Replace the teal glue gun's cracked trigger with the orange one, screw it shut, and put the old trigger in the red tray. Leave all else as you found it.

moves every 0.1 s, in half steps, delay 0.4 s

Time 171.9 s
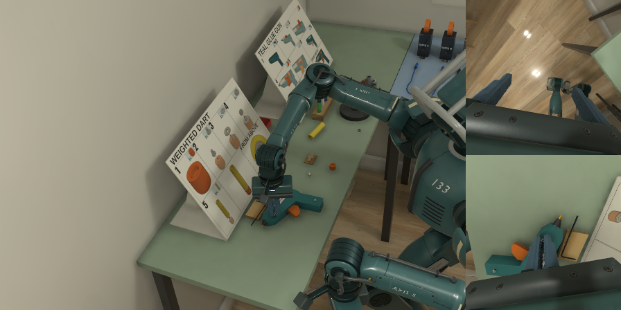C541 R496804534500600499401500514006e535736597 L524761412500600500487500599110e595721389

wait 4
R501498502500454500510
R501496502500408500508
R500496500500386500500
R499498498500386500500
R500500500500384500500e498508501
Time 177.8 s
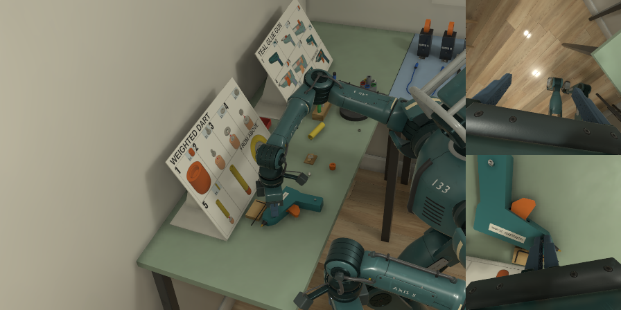C541 R496804534500600499494499400005e534741599 L524761412500600500487500599110e595721389

R500502500502614499500
R500502500502616499500
R500502500500608500500
R500502500500568500500
R500502500500526500500
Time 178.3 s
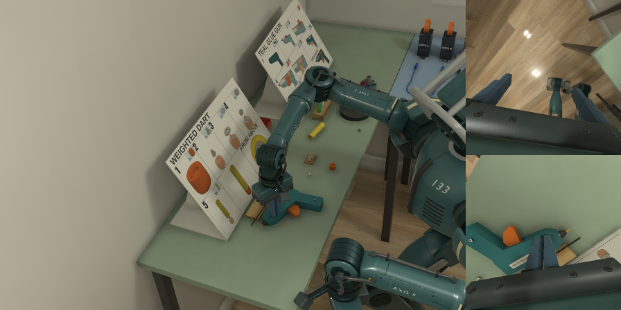C541 R496804534500600499411499455005e535738598 L524761412500600500487500599110e595721390

hold
hold
R500500500500452500510
R500498500500406500508
R498498501500386500500e500508503
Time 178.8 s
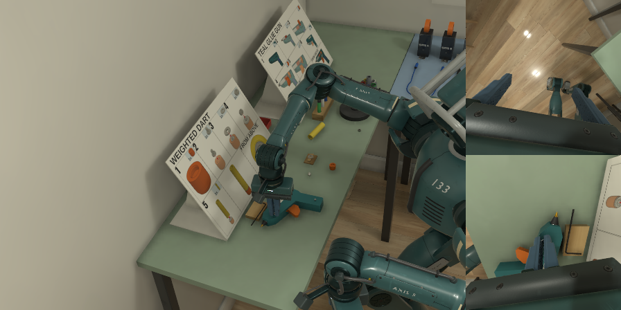C541 R496804534500600499403500525005e535736597 L524761412500600500487500599110e595721389

R498498501500384500500
R500498500500384500500
R500500500500386500500
R500500500498386501500
R500500500497386500500
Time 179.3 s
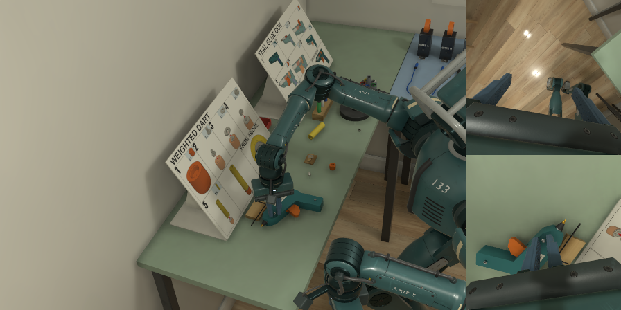C541 R496804534500600499404500473013e535738598 L524761412500600500487500599110e595721389

R500500500500386500500e498506501
R500500500500386500500
R500500500500384500500
R500502500498386501500
R500500500498386501500
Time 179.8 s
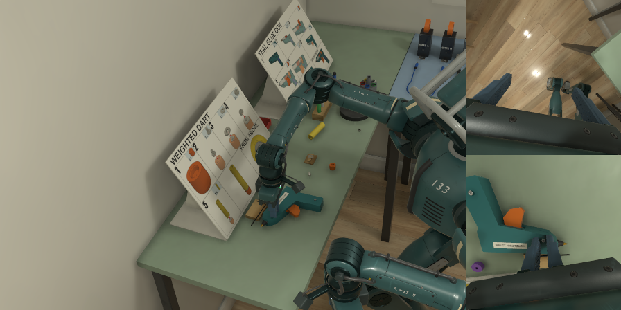C541 R496804534500600499475499403013e534741599 L524761412500600500487500599110e595721390

R500500500500384500500
R500500500500384500500e499504498
R502500499500386500500
R502500499500386500500
R500500500499384498500
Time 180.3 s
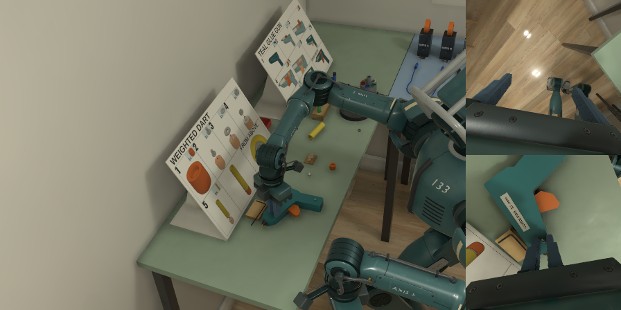C541 R496804534500600499571499429013e534744600 L524761412500600500487500599110e595721389

R498502501499386498500
R498500501498386501500e499502498
R500500500498386501500
R502500499500384500500
R500500500500384500500
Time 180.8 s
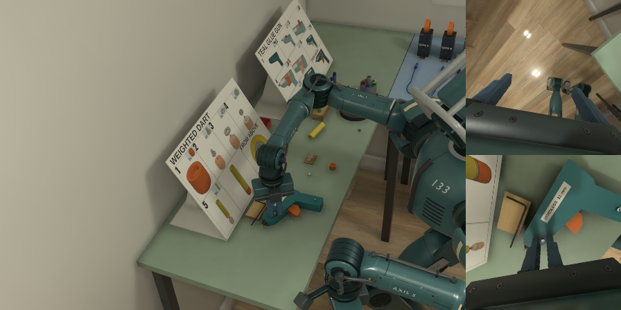C541 R496804534500600499597500526013e534746600 L524761412500600500487500599110e595721389

R500500500500384500500
R500500500500386500500
R500500500500386500500e499502498
R500502500500386500500
R500502500500394500487
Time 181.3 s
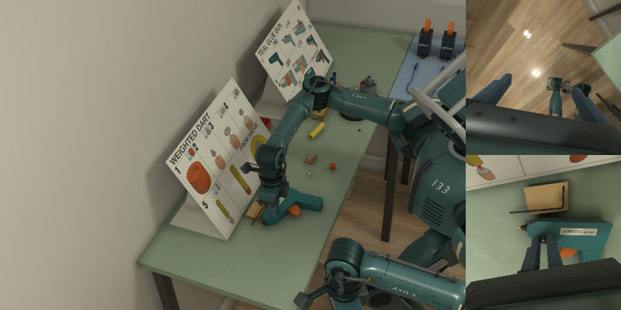C541 R496804534500600499527501596013e533748600 L524761412500600500487500599110e595721390

R500504500499432498500
R500500500500482500500
R500500500500542500500
R500500500500588500500
R500500500500612500500e500488497
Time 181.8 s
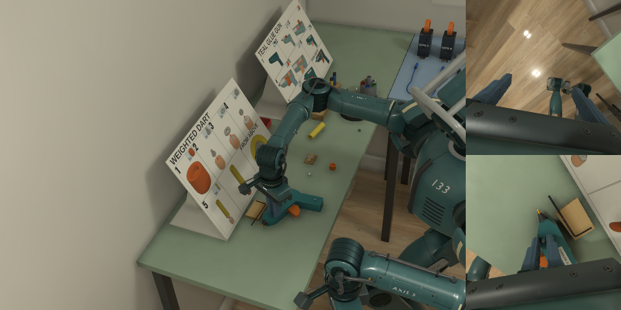C541 R496804534500600499432500574010e533750600 L524761412500600500487500599110e595721389

R500500500500616500500
R500500500500614500500
R500500500500614500500
R500500500502614499500
R500500500502614499500e500488497
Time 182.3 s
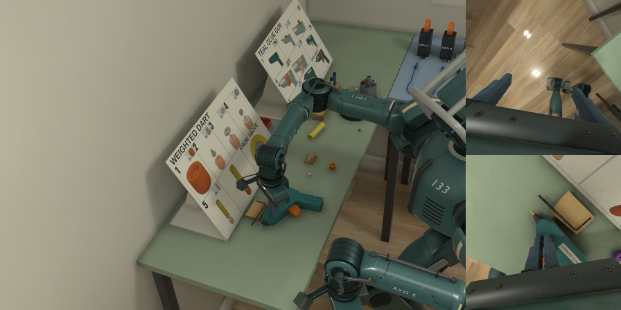C541 R496804534500600499468501595006e533749600 L524761412500600500487500599110e595721389

R500500500500616500500
R500502500500616500500
R500502500500614500500
R500502500502614499500
R500502500502614499500e502488499
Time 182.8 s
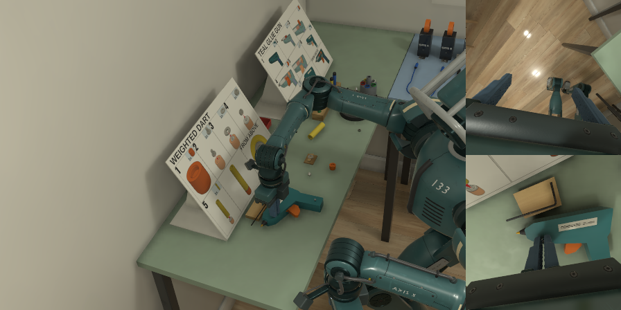C541 R496804534500600499565500576006e533747600 L524761412500600500487500599110e595721390

R500502500502616499500
R500502500500614500500
R500502500500614500500
R500502500502614499500
R500502500502614499500e502486496
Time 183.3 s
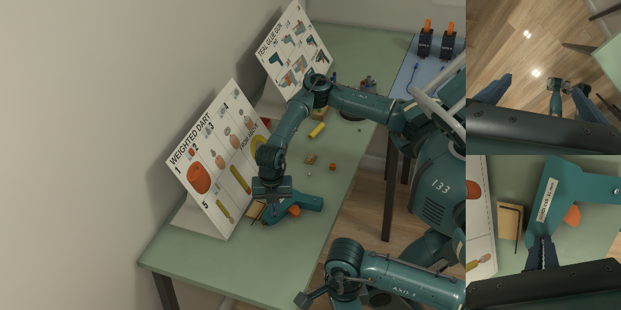C541 R496804534500600499598499482006e534745600 L524761412500600500487500599110e595721389

R500502500502614499500
R500502500500616500500
R500502500500614500500
R501502502502614499500
R501502502502614499500
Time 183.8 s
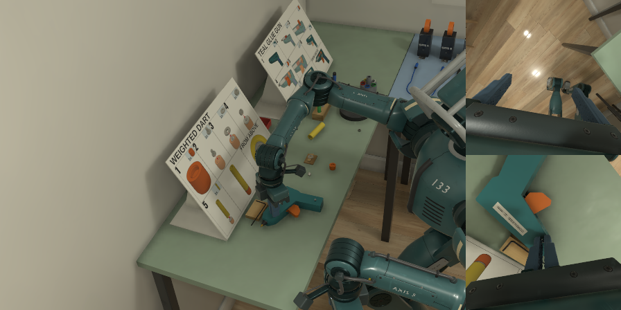C541 R496804534500600499535499406006e534743599 L524761412500600500487500599110e595721389

R500502500502616499500e502480493
R500502500502616499500
R500502500502614499500
R500502500502614499500
R500502500500608500500
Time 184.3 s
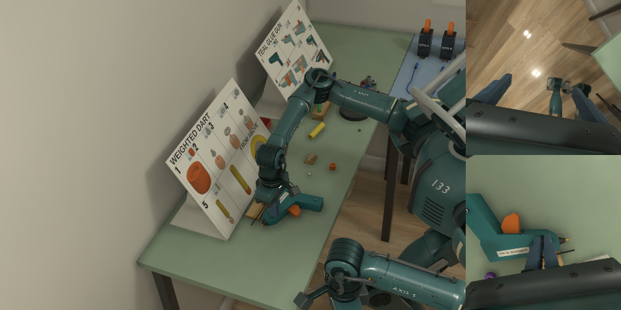C541 R496804534500600499437499422006e534741599 L524761412500600500487500599110e595721389

R500502500500568500500
R500502500500526500500
hold
hold
R500500500500454500510
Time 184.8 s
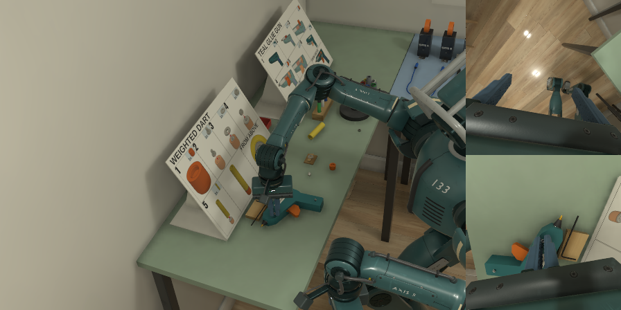C541 R496804534500600499401500514006e535737598 L524761412500600500487500599110e595721389

R500498500500406500508
R498498501500384500500
R498498501500386500500
R499500498498386501500e500506503
R500500500498384501500
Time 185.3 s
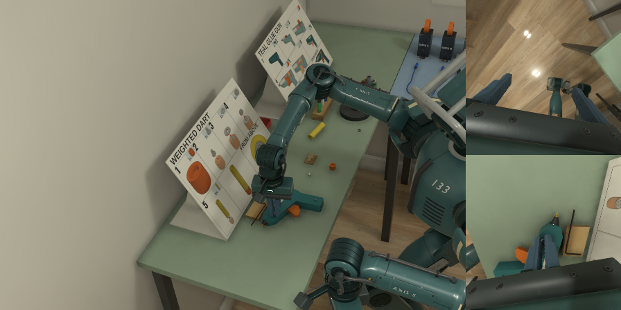C541 R496804534500600499401500514012e535737598 L524761412500600500487500599110e595721389

R500500500500384500500
R500500500500386500500
R499500498500386500500
R500500500498384501500
R500500500498384501500
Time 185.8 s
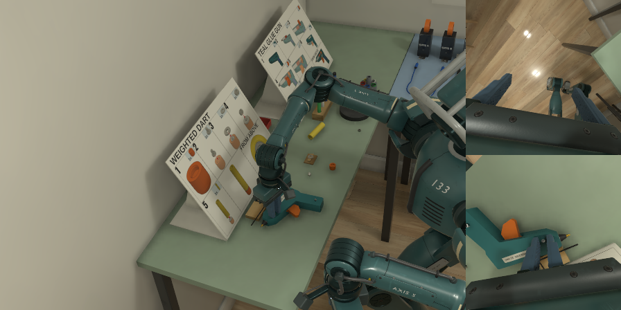C541 R496804534500600499438499422014e535740599 L524761412500600500487500599110e595721389

R500500500500386500500e501506504
R500500500500386500500
R500500500500386500500
R500500500500384500500
R502500499500384500500e499502498
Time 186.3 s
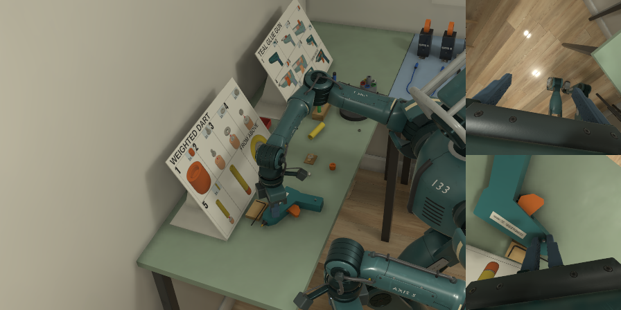C541 R496804534500600499536499407014e534744599 L524761412500600500487500599110e595721390

R500500500500386500500
R500500500499386498500
R500502500499384498500
R500500500498384501500
R500500500498386501500
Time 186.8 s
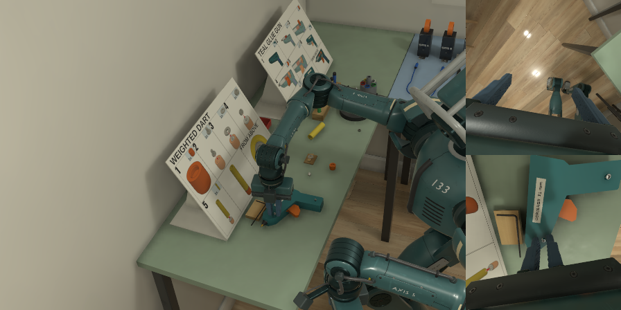C541 R496804534500600499599500484014e534745599 L524761412500600500487500599110e595721389

R500500500500386500500e500502500
R500500500500386500500
R500500500500386500500
R500500500500386500500
R500500500500384500500
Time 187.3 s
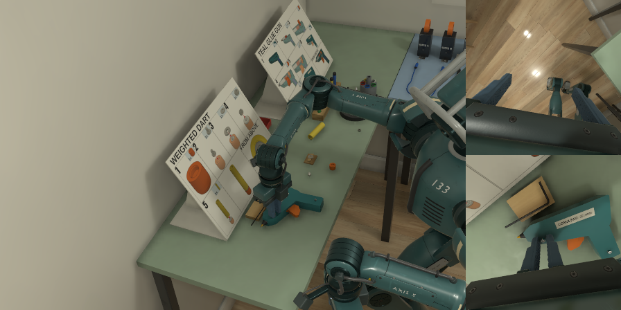C541 R496804534500600499564501577014e533748600 L524761412500600500487500599110e595721389

R500502500500386500500e499502498
R500504500500392500487
R500502500500432500500
R500500500500482500500
R500500500500544500500
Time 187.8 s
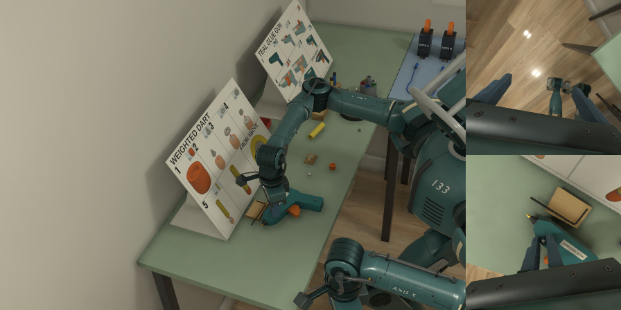C541 R496804534500600499466501594014e533750600 L524761412500600500487500599110e595721390

R500500500500590500500
R500502500500612500500
R500502500500614500500e500488497
R500502500500614500500
R500502500500614500500
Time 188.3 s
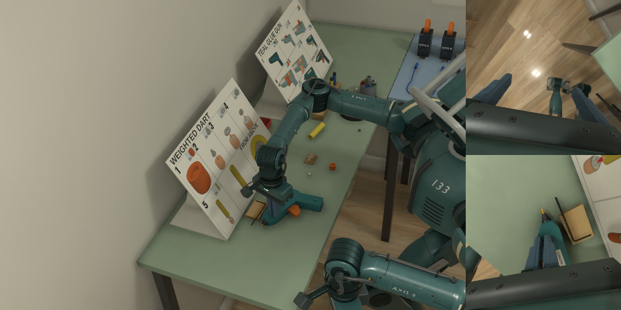C541 R496804534500600499433501575005e533750600 L524761412500600500487500599110e595721389

R500502500500614500500
R500502500500614500500
R500502500500614500500
R500502500500614500500e500488497
R500502500500616500500
